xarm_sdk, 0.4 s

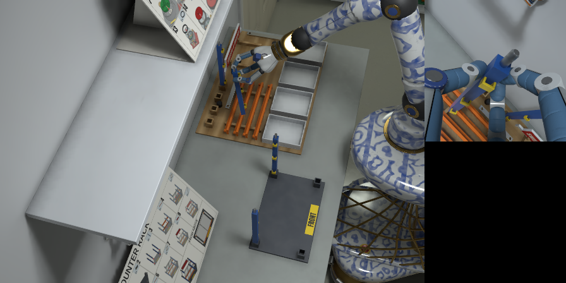R 634 -10 315, 80 35 -49, 42 -91 3, 9, tips 0 -19 146, 6 7 143, -6 7 143. Base. Camera 287 1074 1684, 21 -50 -84, -96 -28 -8
arm.set_servo_cartesian([634.2, -10.4, 315.2, 176.2, -60.3, 28.0])
arm.set_gripper_position(55)
arm.move_thumb(0.0, -18.7, 146.1)
arm.move_index(5.9, 7.2, 142.6)
arm.move_middle(-6.5, 7.2, 142.5)
base.move(0.0, 0.0, 0.0)

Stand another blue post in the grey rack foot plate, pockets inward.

arm.set_servo_cartesian([586.2, 93.7, 319.6, 179.1, -58.1, 46.0])
arm.set_gripper_position(0)
arm.move_thumb(0.0, 4.7, 133.9)
arm.move_index(2.0, -10.0, 136.6)
arm.move_middle(-2.6, -10.0, 135.5)
